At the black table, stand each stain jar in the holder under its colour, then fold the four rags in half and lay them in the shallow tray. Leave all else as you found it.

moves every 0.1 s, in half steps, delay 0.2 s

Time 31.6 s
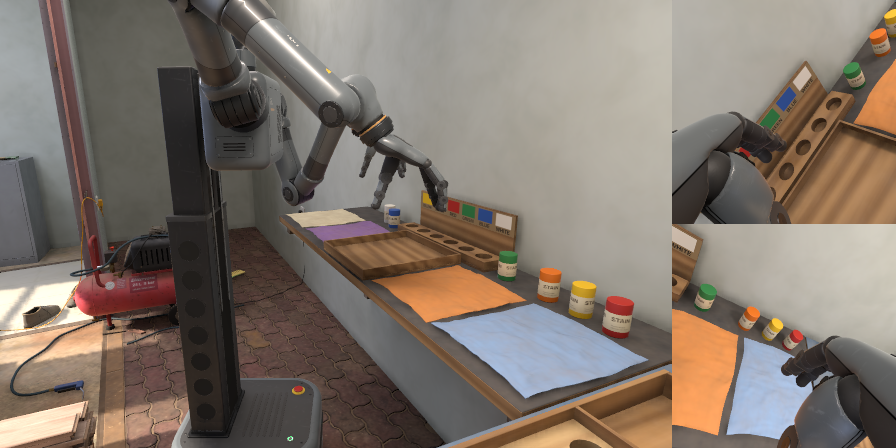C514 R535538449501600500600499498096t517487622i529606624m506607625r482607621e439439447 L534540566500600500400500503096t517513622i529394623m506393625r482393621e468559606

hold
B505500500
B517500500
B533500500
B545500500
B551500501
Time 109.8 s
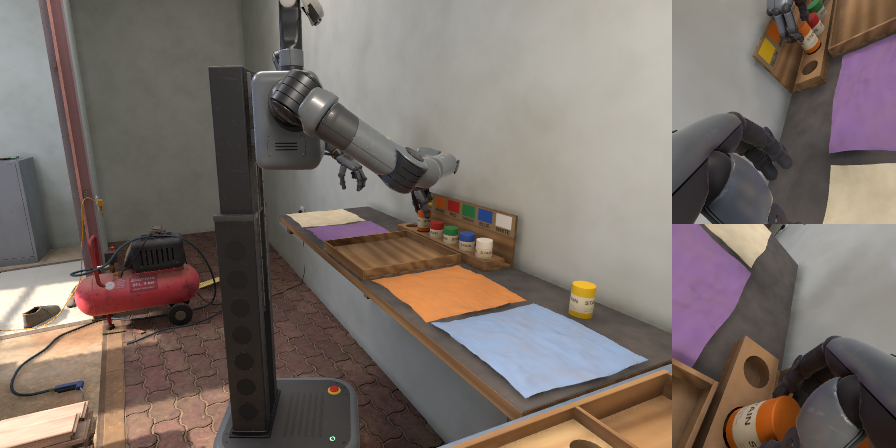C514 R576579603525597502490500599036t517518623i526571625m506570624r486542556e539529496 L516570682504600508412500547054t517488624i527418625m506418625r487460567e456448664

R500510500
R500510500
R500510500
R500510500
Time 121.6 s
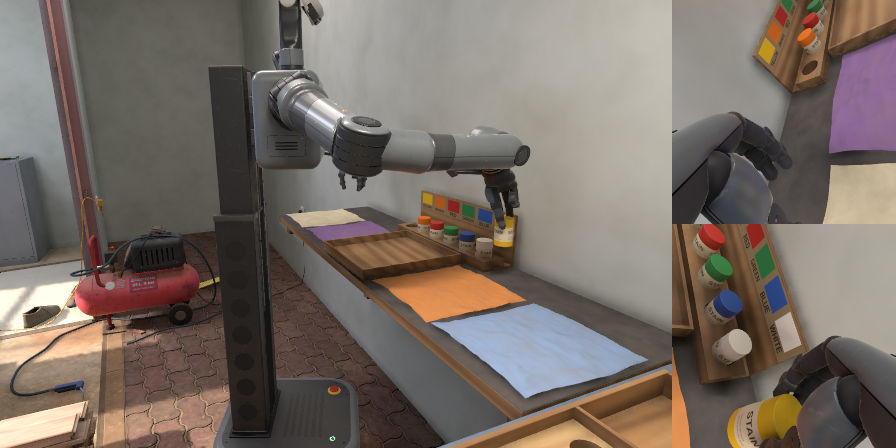C514 R603561504523596487549500587036t517520623i526572625m506572624r486543556e512511438 L516570682504600508412500547054t517488624i527418625m506418625r487460567e456447664

R466498584500484500500
R467498582500484500500
R465498581502484501500
R467498582502484501500
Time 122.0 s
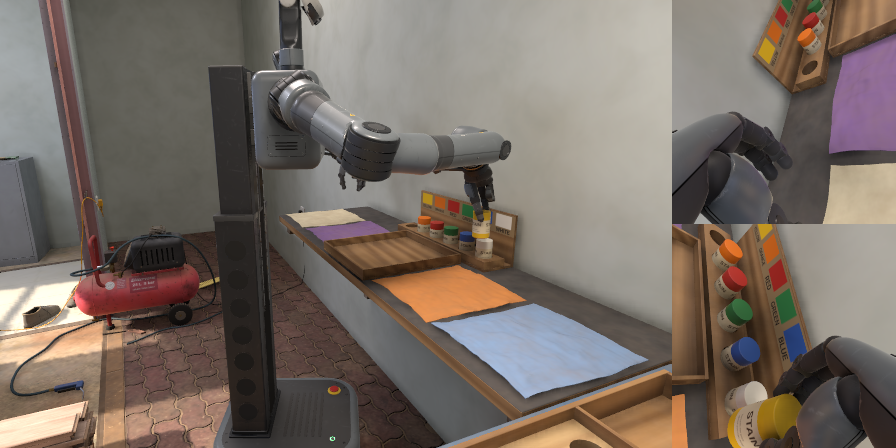C514 R596561523525596490538500592036t517520623i526572625m506572624r486543556e517514442 L516570682504600508412500547054t517488624i527418625m506418625r487460567e456447664

R468500583500486500500
R468500583500486500500
R472498585500486500500
R474498586500486500500
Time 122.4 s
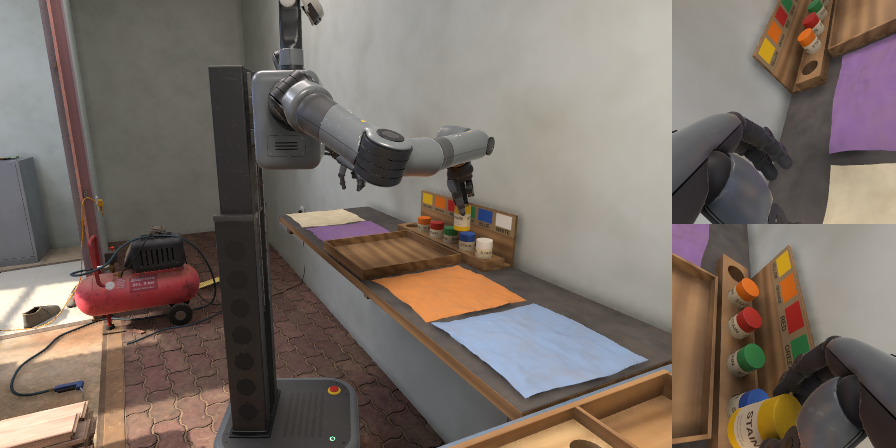C514 R589561541525597493527500596036t517520623i526572625m506572624r486543556e523518449 L516570682504600508412500547054t517488624i527418625m506418625r487460567e456447664

R475498584500488500500
R476500585500488500500e536506554
R476500585500486500500e536504559
R478498586503486499500e532506563
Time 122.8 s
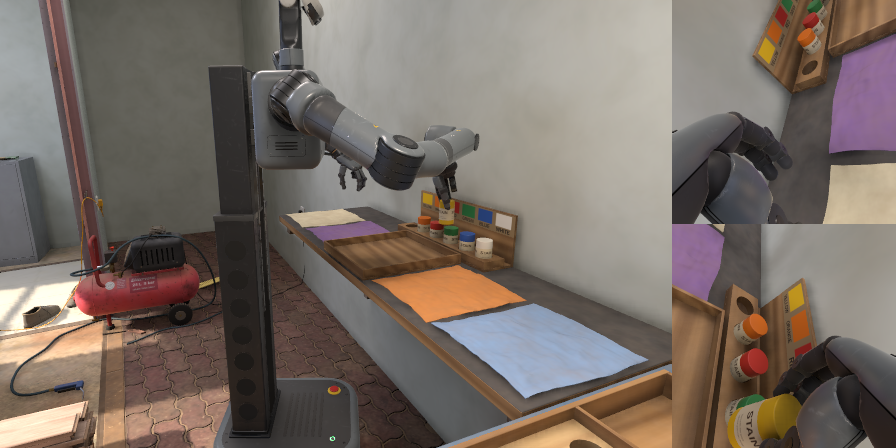C514 R583561560526597495517500598036t517520623i526573625m506572624r486543556e531521460 L516570682504600508412500547054t517488624i527418625m506418625r487460567e456447664

R480498587503486499500
R480500587500486500500
R478500586500486500500
R478500586501486498500
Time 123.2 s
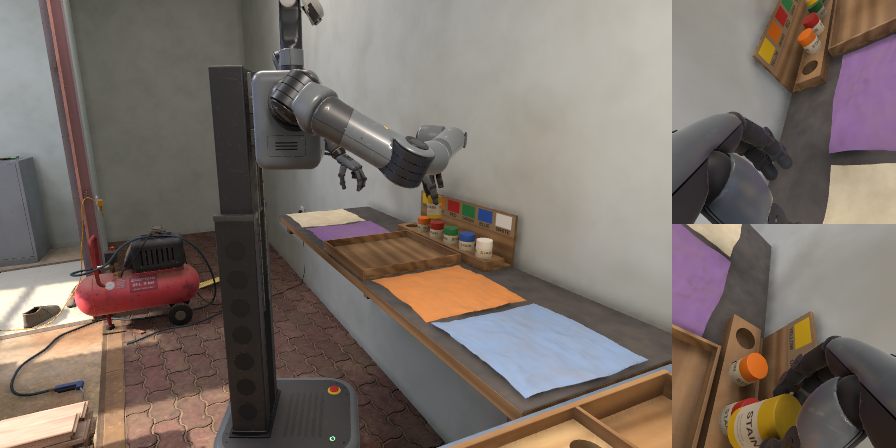C514 R578561579526597498507500600036t517520623i526573625m506572624r486543556e538522474 L516570682504600508412500547054t517488624i527418625m506418625r487460567e456447664

R480500587501488498500
R480502587500490500500
R481506585503490499500
R482514583503490499500
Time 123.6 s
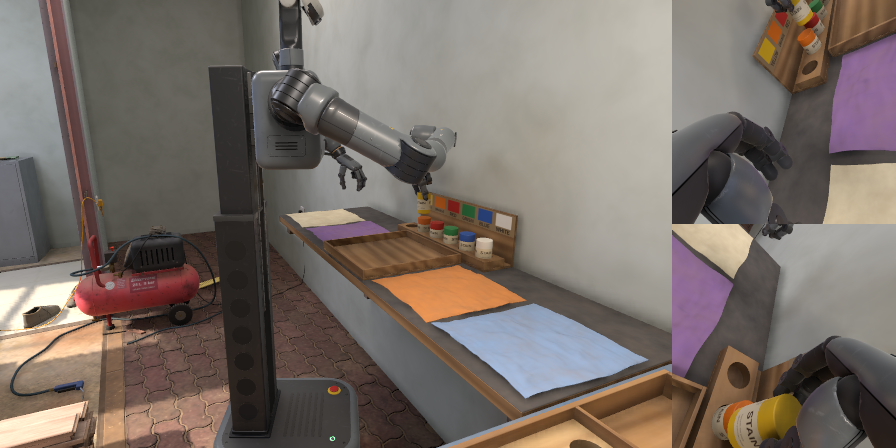C514 R573562599526597500497500600036t517520623i526573625m506572624r486543556e543522490 L516570682504600508412500547054t517488624i527418625m506418625r487460567e456447664

R487534570
R491558545501498498500
R496564523
R499550506
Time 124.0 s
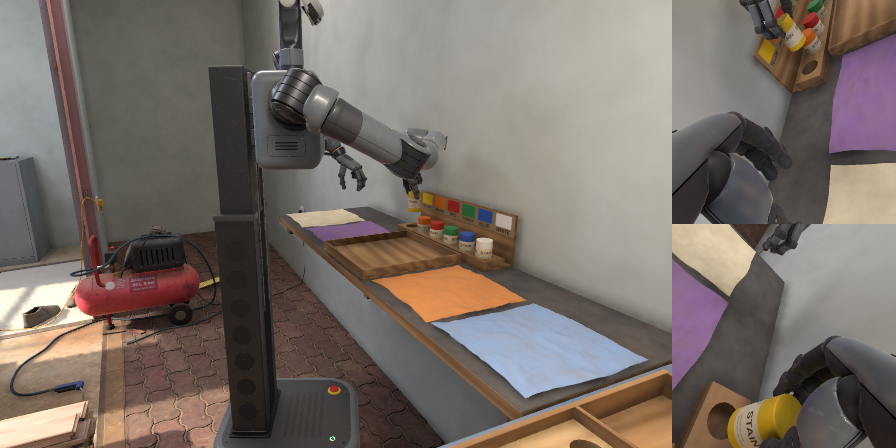C514 R570566617525597502490500600036t517520623i526573625m506572624r486543556e543522507 L516570682504600508412500547054t517488624i527418625m506418625r487460567e456447664

R501528498
R499510497
hold
hold
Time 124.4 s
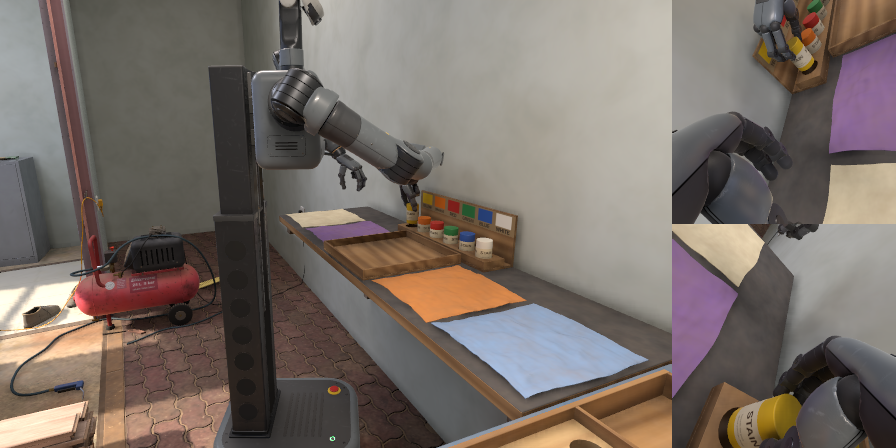C514 R569577620526597503490500600036t517520623i526573625m506572624r486543556e540526511 L516570682504600508412500547054t517488624i527418625m506418625r487460567e456447664

R500500500
hold
R498502499499500502500
R499504497
R499506497501500503500
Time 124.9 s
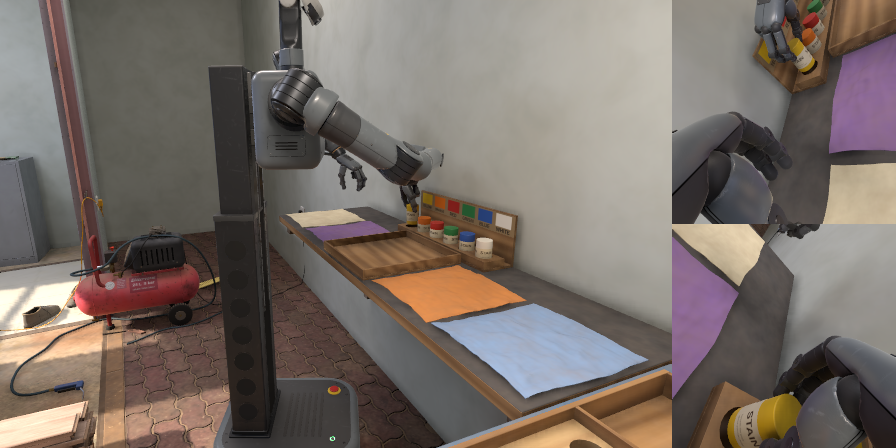C514 R569577620526596503490500600036t517520623i526573625m506572624r486543556e540526510 L516570682504600508412500547054t517488624i527418625m506418625r487460567e456447664

R501504498501500503500
Rt501518497
hold
hold
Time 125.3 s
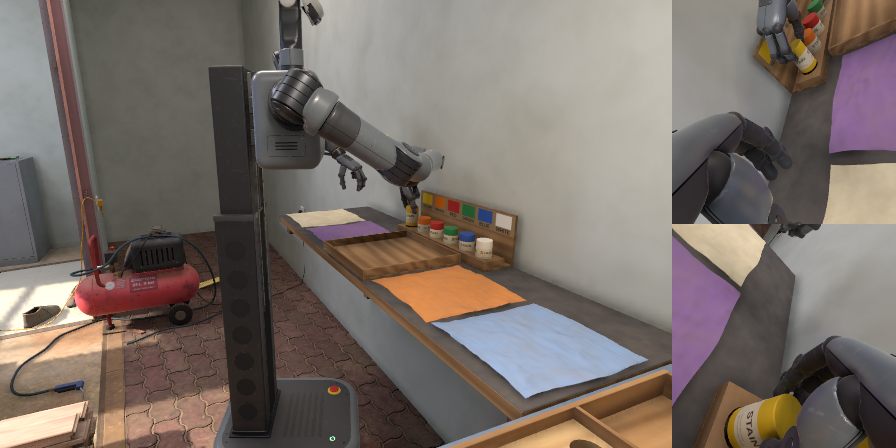C514 R569578620524597503490499600036t517520623i526573625m506572624r486543556e539527510 L516570682504600508412500547054t517488624i527418625m506418625r487460567e456447664

R498502499
R498504499
R498508499
R500510500
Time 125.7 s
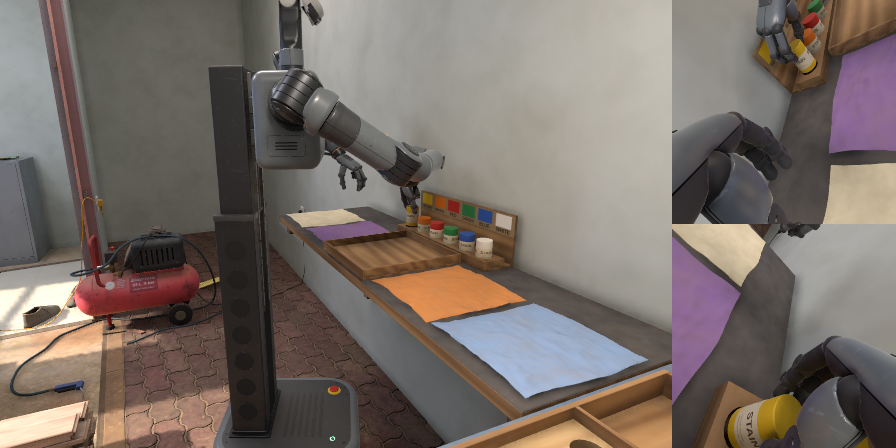C514 R569578620524597503490500600036t516519624i526572625m506572624r486543556e539527511 L516570682504600508412500547054t517488624i527418625m506418625r487460567e456447664

R500510500
R500510500
R500510500
R498510499
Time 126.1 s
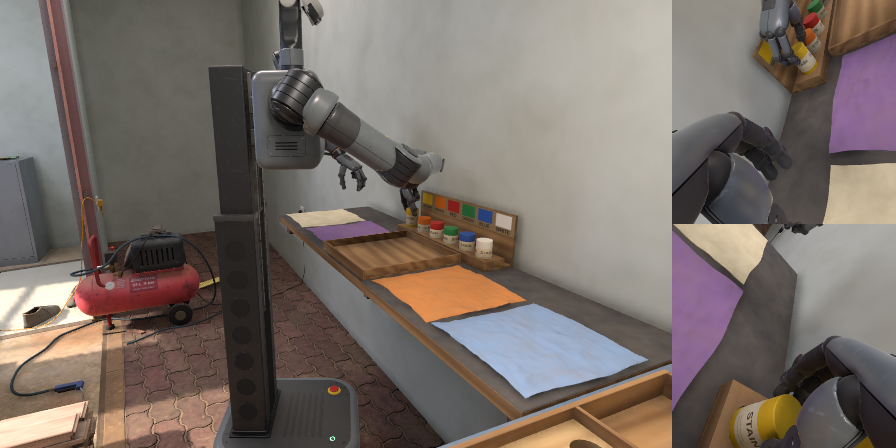C514 R569581620524597503490500600036t516519624i526572625m506572624r486543556e539528511 L516570682504600508412500547054t517488624i527418625m506418625r487460567e456447664

R498510499
R500510500
R500508500
hold
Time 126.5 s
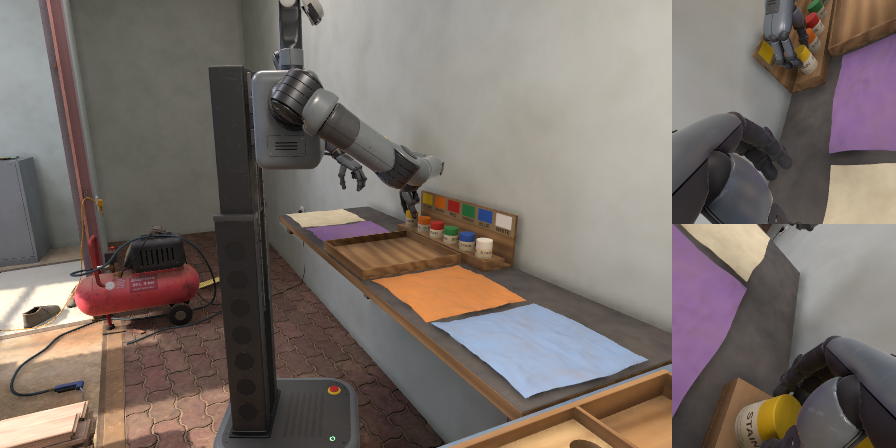C514 R569583620524597503490500600036t516519624i526572625m506572624r486543556e538529511 L516570682504600508412500547054t517488624i527418625m506418625r487460567e456447664

hold
R500500500
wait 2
Rt502514497i500493498m500493498
Rt501505500i500497500m500498500
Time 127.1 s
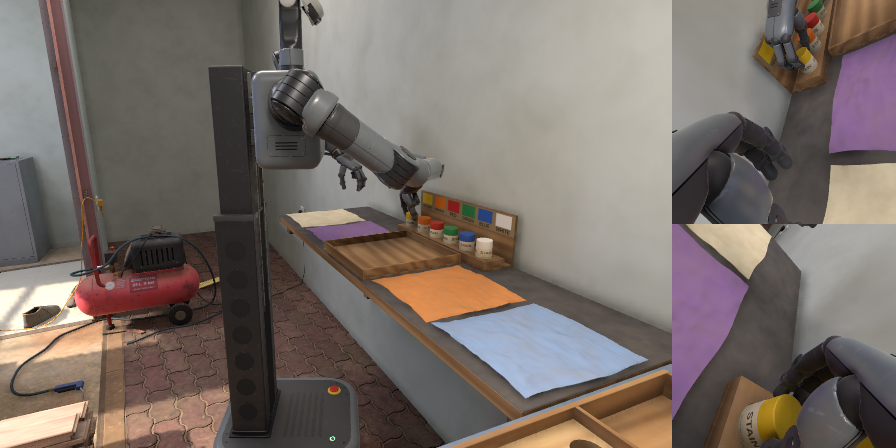C514 R569584620524597503490500600036t516519624i526572625m506572624r486543556e538529511 L516570682504600508412500547054t517488624i527418625m506418625r487460567e456447664

Rt500499500i500501500m500501500
Rt500499500i500501500m500501500
Rt500499500i500502500m500502500
Rt500498500i500502500m500502500
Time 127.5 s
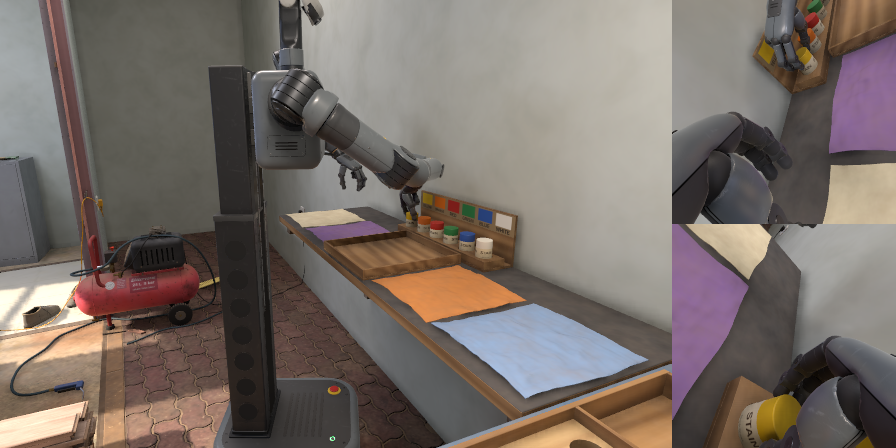C514 R569584620524597503490500600039t516518624i526573625m506573625r486543556e538529511 L516570682504600508412500547054t517488624i527418625m506418625r487460567e456447664

Rt500495500i501506500m500506500r500499502
Rt500494500i501507500m500507500r500499505
Rr500499505
Rt500498500r500499505
Rr500499505
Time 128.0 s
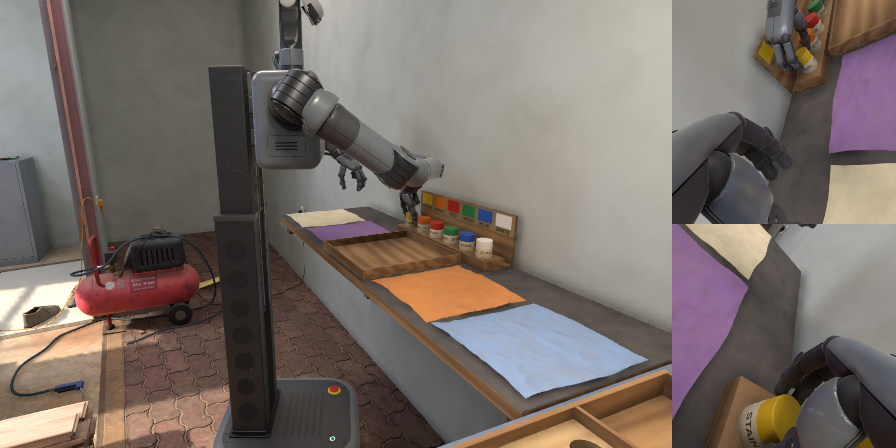C514 R569584620524597503490500600049t516513624i526579625m506579625r487542558e538529511 L516570682504600508412500547054t517488624i527418625m506418625r487460567e456447664

Rr500499504
Rr500499504
hold
hold
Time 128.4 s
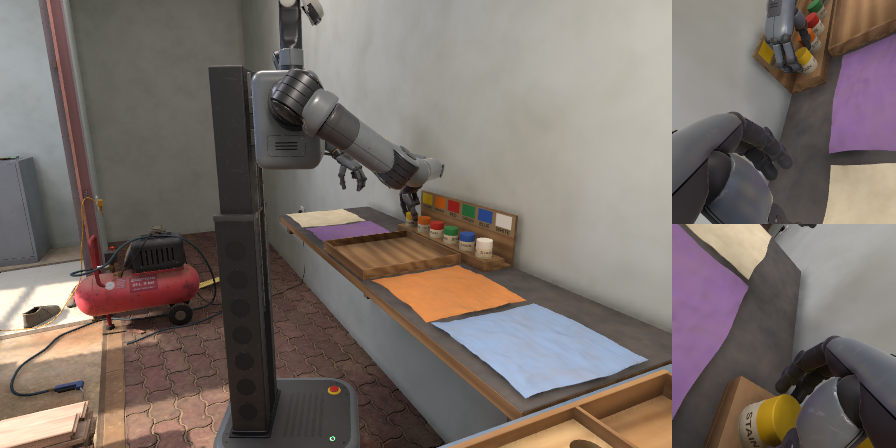C514 R569584620524597503490500600054t516511624i527581625m506582625r487541565e538529511 L516570682504600508412500547054t517488624i527418625m506418625r487460567e456447664

Re514482499
Re531454497
R501500498e538436501
R502502496e536432506
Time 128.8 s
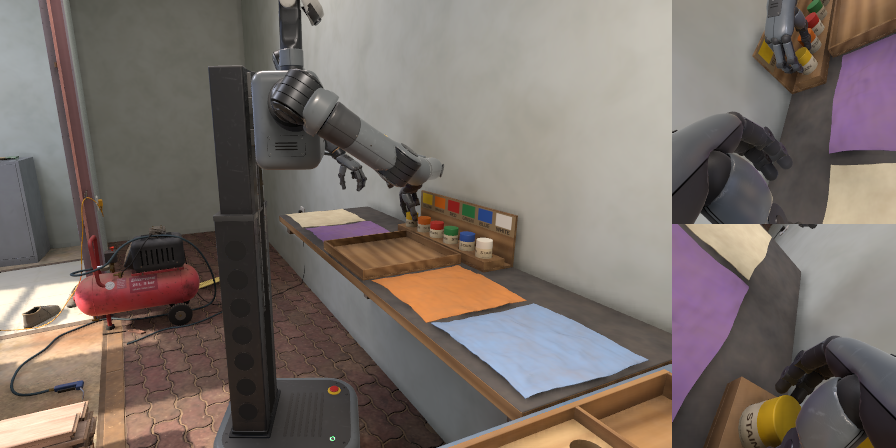C514 R569584620524597503490499600054t516511624i527582625m506582625r487540567e539527511 L516570682504600508412500547054t517488624i527418625m506418625r487460567e456448664

Re529432509
R502500496e524434515
R501498498499500502500e518434521
R501500498e513436523
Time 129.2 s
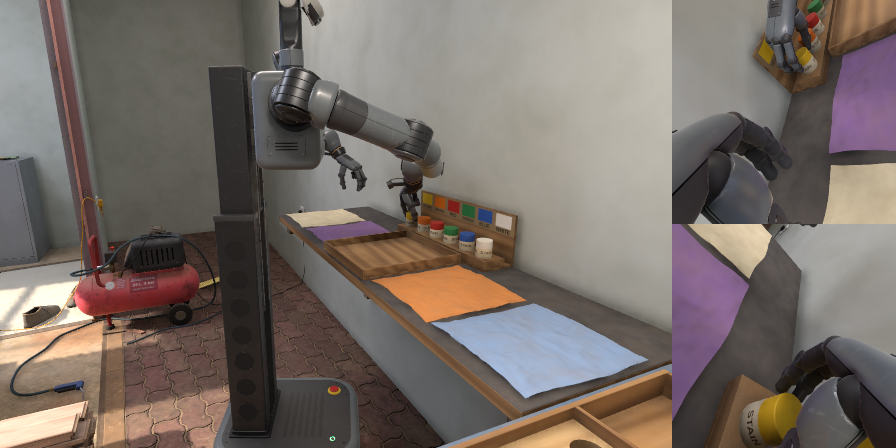C514 R569584620525597503490499599054t516511624i527582625m506582625r487540567e547513512 L516570682504600508412500547054t517488624i527418625m506418625r487460567e456448664

Re508442527
Re504448523
R500498500e501454523
R501498498e498458520
